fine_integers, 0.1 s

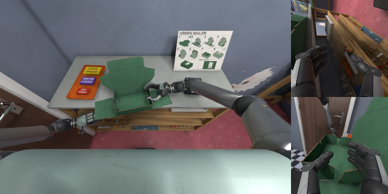R 510 -8 910, -20 98 -6, 94 21 26, 37, tips 0 -25 144, 23 29 146, 0 29 146, -23 30 146. L 404 344 730, 35 -84 -42, -17 39 -91, 59, tips 0 39 145, 23 -38 147, 0 -37 147, -23 -37 147. Base. Head 0 57. Camera 123 2 1466, 54 0 -84, 0 -100 0
50970,-778,90999,-9341,-15255,-12247,3703,0,-2526,14350,2303,2922,14617,0,2948,14615,-2303,2975,14619,40413,34440,73001,-4934,24362,-15541,5861,0,3915,14475,2303,-3759,14674,0,-3717,14682,-2303,-3748,14652,0,0,0,-4,9938

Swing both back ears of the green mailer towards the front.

50574,-986,90122,-9383,-15167,-12217,3218,0,-2326,14350,2303,2422,14617,0,2447,14615,-2303,2475,14619,40448,34436,72990,-4939,24367,-15539,5937,0,3961,14479,2303,-3797,14677,0,-3754,14685,-2303,-3810,14681,-1,4,0,-4,9938
